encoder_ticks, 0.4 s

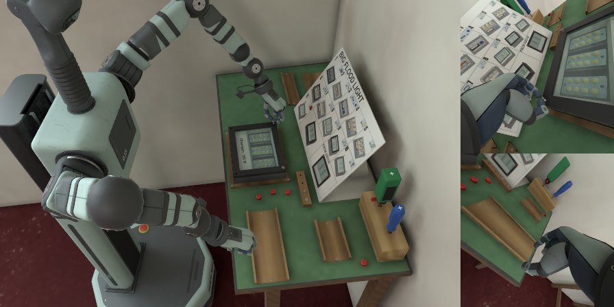R joints 138 27 15 133 19 29 -19, 445 -200 891, 0 1 -100, 99 12 0, 23, tips 12 14 104, 13 64 105, 5 37 62, -9 34 55. L joints 126 38 -4 97 -19 -9 -59, 517 315 841, -4 -9 -100, -87 49 -1, 0, tips 15 -30 91, 16 -47 92, 6 -38 54, -9 -36 48. Torso joints 712. Base. Camera 536 -674 1869, -12 63 -77, 99 9 -8
3624,2357,2224,3561,2263,2376,1832,23,12,14,104,13,64,105,5,37,62,-9,34,55,3477,2481,2002,3153,1830,1946,1375,0,15,-30,91,16,-47,92,6,-38,54,-9,-36,48,712,0,0,2048

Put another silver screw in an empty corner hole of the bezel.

3624,2357,2224,3561,2263,2376,1832,24,13,14,104,13,64,105,5,36,62,-9,34,55,3480,2480,2002,3154,1831,1944,1377,1,15,-30,90,16,-48,92,6,-38,54,-9,-36,48,712,0,0,2048
